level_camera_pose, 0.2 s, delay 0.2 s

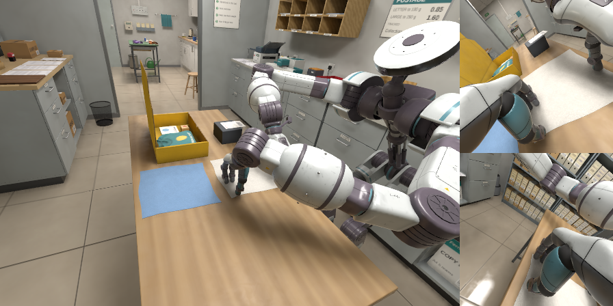R 239 504 688, -1 100 0, 39 0 -92, 49, tips 21 23 153, 30 92 155, 6 92 154. L 53 504 617, 0 100 0, 40 0 -92, 49, tips 21 -23 153, 30 -93 155, 6 -93 154. Base. Camera 525, 4 52 86, 100 -7 0
R560626422499600500539500408049t500500500i500500500m500500500 L513626404500600500540500408049t500500500i500500500m500500500 B500500500

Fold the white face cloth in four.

R559627423499600500539501408040t501509499i500495499m500498500 L513626405500600500540500408016t503473494i499517496m500509498
